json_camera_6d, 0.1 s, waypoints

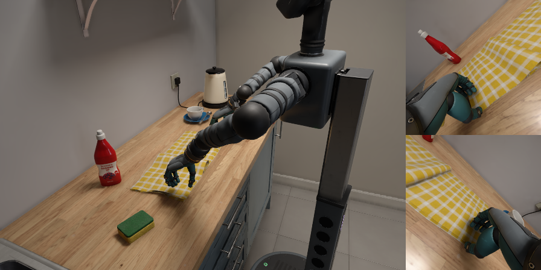R 86 -14 1322, 5 89 45, -96 -8 28, 37, tips 15 21 124, 21 73 126, 4 73 126, -12 74 122, -28 76 109. L -68 166 982, 5 89 44, 89 16 -43, 37, tips 15 -21 124, 21 -73 125, 4 -73 126, -13 -74 121, -28 -75 109. Camera 639, -4 -89 -45
{"right": {"position": [0.086, -0.014, 1.322], "rotation": [-0.286, 0.449, -0.847, -0.957, -0.084, 0.278], "gripper": 0.037, "thumb": [0.015, 0.021, 0.124], "index": [0.021, 0.073, 0.126], "middle": [0.004, 0.073, 0.126], "ring": [-0.012, 0.074, 0.122], "little": [-0.028, 0.076, 0.109]}, "left": {"position": [-0.068, 0.166, 0.982], "rotation": [0.452, -0.417, 0.788, 0.890, 0.158, -0.427], "gripper": 0.037, "thumb": [0.015, -0.021, 0.124], "index": [0.021, -0.073, 0.125], "middle": [0.004, -0.073, 0.126], "ring": [-0.013, -0.074, 0.121], "little": [-0.028, -0.075, 0.109]}}

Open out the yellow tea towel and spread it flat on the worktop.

{"right": {"position": [0.092, 0.008, 1.339], "rotation": [-0.292, 0.444, -0.848, -0.955, -0.081, 0.286], "gripper": 0.037, "thumb": [0.015, 0.021, 0.124], "index": [0.021, 0.072, 0.126], "middle": [0.004, 0.073, 0.126], "ring": [-0.012, 0.074, 0.122], "little": [-0.028, 0.076, 0.109]}, "left": {"position": [-0.068, 0.191, 0.997], "rotation": [0.455, -0.421, 0.784, 0.888, 0.159, -0.431], "gripper": 0.038, "thumb": [0.015, -0.020, 0.124], "index": [0.021, -0.073, 0.125], "middle": [0.004, -0.074, 0.126], "ring": [-0.013, -0.073, 0.122], "little": [-0.028, -0.075, 0.109]}}
